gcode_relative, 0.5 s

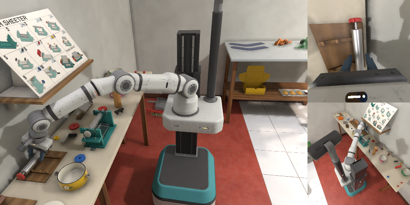R 578 -631 46, 1 -42 -91, 3 -91 42, 41. Base. Camera 1151 75 713, -84 -20 -51, -20 98 -6

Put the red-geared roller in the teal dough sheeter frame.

G91 G1 X0.3 Y-4.4 Z-8.5
